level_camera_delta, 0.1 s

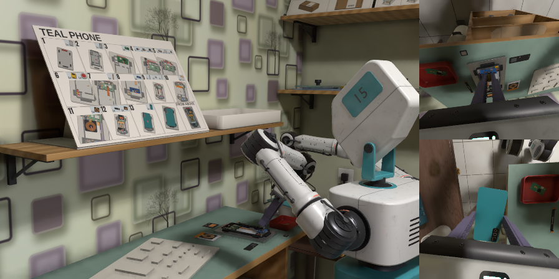R 329 486 1818, 0 100 0, -74 0 -67, 78. L 196 488 1526, -48 86 20, -51 -8 -86, 12. Base. Camera 541, 0 13 99, 100 -1 0

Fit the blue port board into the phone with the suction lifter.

R500500500500500500491 L500503500501502501488
